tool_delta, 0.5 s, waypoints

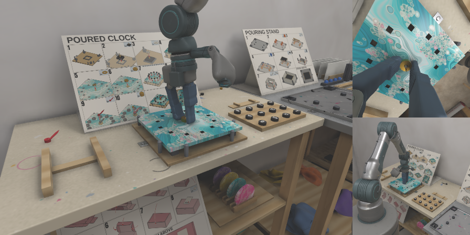R 32 243 562, 10 99 -7, 78 -13 -61, 25. Base. Camera 280, -1 39 92, 100 2 0

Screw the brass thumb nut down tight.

R493497500500488593475 B500500500
